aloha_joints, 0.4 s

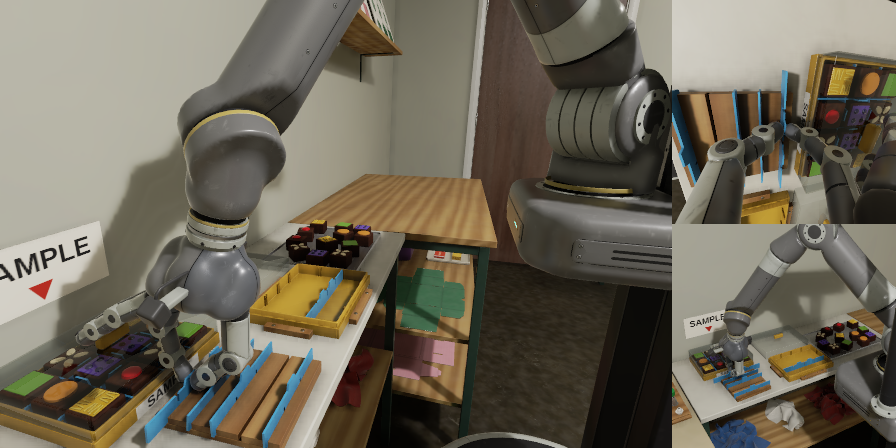R joints -41 38 0 108 -32 27 53, 527 348 44, 27 1 -96, 96 5 27, 0, tips 0 -12 176, 30 124 157, 0 10 178, -30 122 160. Torso joints 705. Camera 241 657 336, 31 -91 -28, -95 -32 0
[-0.724, 0.658, -0.004, 1.887, -0.550, 0.477, 0.924, 0.00, 0.000, -0.012, 0.176, 0.030, 0.124, 0.157, 0.000, 0.010, 0.178, -0.030, 0.122, 0.160, 0.705]

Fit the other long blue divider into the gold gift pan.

[-0.696, 0.618, 0.029, 1.888, -0.570, 0.524, 0.907, 0.00, 0.000, 0.002, 0.169, 0.030, 0.111, 0.167, 0.000, -0.011, 0.167, -0.030, 0.110, 0.169, 0.704]
